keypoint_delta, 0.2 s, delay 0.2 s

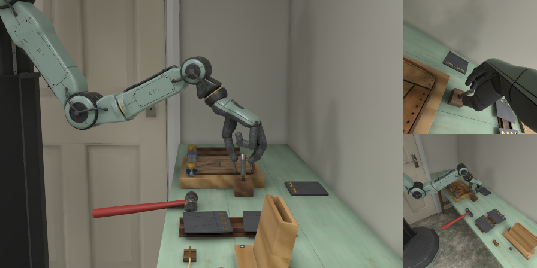R 111 285 1336, 0 100 0, 98 0 -20, 28, tips 20 34 148, 31 82 150, 8 80 150, -13 49 79. Base. Camera 1210, 0 16 99, 100 0 0

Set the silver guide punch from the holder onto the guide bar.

R499536500506500499496500500t500503500i500496500m500497500r500500500 B500500500
